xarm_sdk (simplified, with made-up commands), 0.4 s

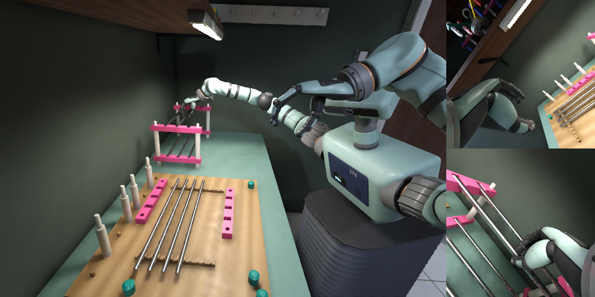R 696 -566 196, 21 -4 -98, 97 -12 21, 8, tips 13 32 105, 18 54 106, 3 52 105. L 537 169 386, 41 -8 -91, -89 16 -42, 43, tips 9 -11 104, 18 -67 106, 4 -67 105. Base. Camera 745 516 512, -21 -88 -42, -98 21 4
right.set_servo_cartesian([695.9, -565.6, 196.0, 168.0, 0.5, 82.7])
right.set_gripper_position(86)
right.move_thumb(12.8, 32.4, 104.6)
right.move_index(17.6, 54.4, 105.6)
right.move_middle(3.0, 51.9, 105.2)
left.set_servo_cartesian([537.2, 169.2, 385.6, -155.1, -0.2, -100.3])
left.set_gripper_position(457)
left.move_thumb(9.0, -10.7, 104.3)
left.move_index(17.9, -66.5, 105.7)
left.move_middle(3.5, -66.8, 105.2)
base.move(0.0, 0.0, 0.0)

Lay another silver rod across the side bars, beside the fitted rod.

right.set_servo_cartesian([695.6, -565.4, 196.0, 168.0, 0.5, 82.7])
right.set_gripper_position(134)
right.move_thumb(13.3, 30.7, 104.1)
right.move_index(17.6, 55.9, 105.6)
right.move_middle(3.0, 54.9, 105.2)
left.set_servo_cartesian([537.1, 169.3, 385.7, -155.1, -0.3, -100.3])
left.move_thumb(8.9, -10.9, 104.3)
left.move_index(17.9, -66.0, 105.6)
left.move_middle(3.4, -66.4, 105.9)
